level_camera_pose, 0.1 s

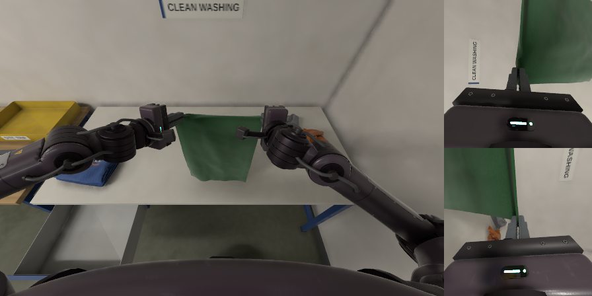R 133 355 395, 1 42 91, 0 -91 42, 3. L -133 355 398, 42 38 82, 0 91 -42, 4. Base. Head 0 52. Camera 1640, 0 79 61, 100 0 0
R533589349501542591500409542003 L467589349542538582500591458004 B500500500 E500500

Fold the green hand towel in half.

R533589349501542591500409542006 L467589349542538582500591458000 E499500
